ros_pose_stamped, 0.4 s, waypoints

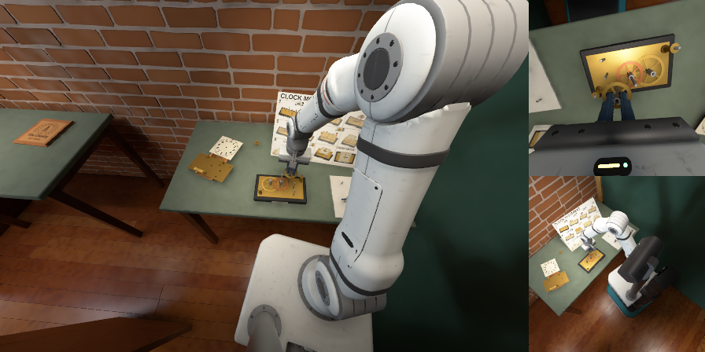R 426 176 120, -1 0 -100, -12 99 0, 12. Base. Camera -8 169 708, 53 15 -83, 27 -96 0
pose: {position: {x: 0.4258, y: 0.1759, z: 0.1196}, orientation: {x: 0.061, y: -0.998, z: 0.001, w: 0.003}}
gripper: {position: 0.0116}
base: {forward: 0.0000, left: 0.0000, turn_left: 0.000}

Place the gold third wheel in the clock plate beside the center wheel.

pose: {position: {x: 0.4257, y: 0.1755, z: 0.1164}, orientation: {x: 0.061, y: -0.998, z: 0.001, w: 0.003}}
gripper: {position: 0.0000}
base: {forward: 0.0001, left: 0.0000, turn_left: 0.001}
